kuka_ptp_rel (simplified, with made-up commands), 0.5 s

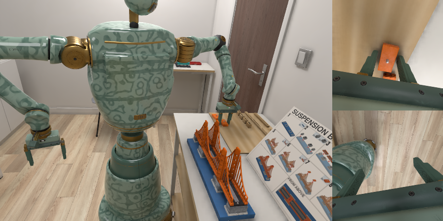R joints -6 101 -57 137 41 -47 85, 152 -398 790, 0 0 -100, 0 -100 0, 110. L joints 84 117 -127 122 79 -55 12, 146 511 801, -1 0 -100, -27 -96 0, 44. Torso joints 326. Base. Camera 965 -249 1376, -81 38 -44, 40 92 5

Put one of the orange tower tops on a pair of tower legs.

R: PTP_REL {A1 -0.01, A2 0.03, A3 -0.06, A4 -0.04, A5 -0.11, A6 0.13, A7 0.00}
L: PTP_REL {A1 -1.67, A2 2.12, A3 3.78, A4 1.94, A5 2.52, A6 -2.33, A7 -0.85}
L: GRIP(27.9)
